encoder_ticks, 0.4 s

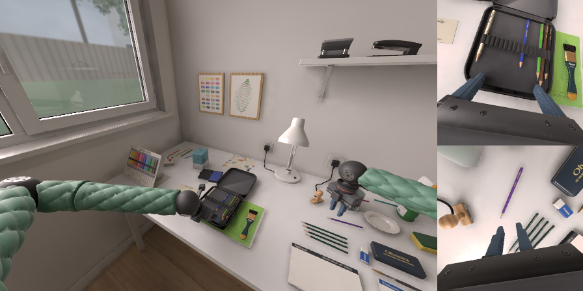R joints 68 67 -74 109 79 -89 108, 712 -437 82, 1 -3 -100, -93 -38 0, 26. L joints 75 54 -97 132 40 -65 66, 639 131 51, 52 -22 -83, -39 -92 0, 104. Torso joints 588. Base. Camera 150 11 640, 89 13 -43, 14 -99 0
2823,2811,1202,3283,2945,1040,3279,26,2907,2661,947,3551,2499,1304,2798,104,588,0,0,2048

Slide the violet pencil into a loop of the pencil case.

2796,2885,1222,3223,2981,1072,3497,26,2901,2655,942,3543,2494,1302,2802,104,588,0,0,2048
